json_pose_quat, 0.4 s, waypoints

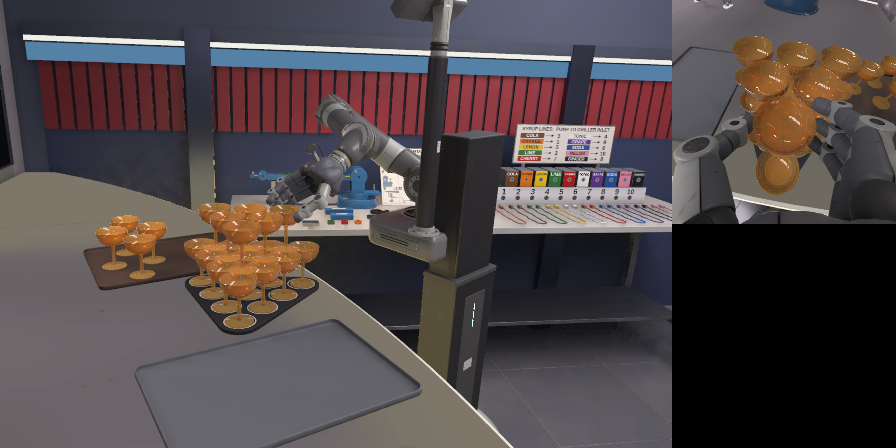R 61 566 217, 8 82 -57, 100 -9 0, 78, tips 0 -51 176, 30 45 178, 0 50 178, -30 46 178. Base. Camera -957 1402 575, 68 -67 -29, -69 -72 3
{"arm": {"position": [0.061, 0.566, 0.217], "rotation": [0.310, -0.656, -0.597, -0.342], "gripper": 0.078, "thumb": [0.000, -0.051, 0.176], "index": [0.030, 0.045, 0.178], "middle": [0.000, 0.050, 0.178], "ring": [-0.030, 0.046, 0.178]}, "base": [0.000, 0.000, 0.000]}

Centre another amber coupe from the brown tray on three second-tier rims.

{"arm": {"position": [0.061, 0.564, 0.219], "rotation": [0.311, -0.656, -0.597, -0.341], "gripper": 0.096, "thumb": [0.000, -0.061, 0.176], "index": [0.030, 0.058, 0.178], "middle": [0.000, 0.059, 0.178], "ring": [-0.030, 0.058, 0.178]}}
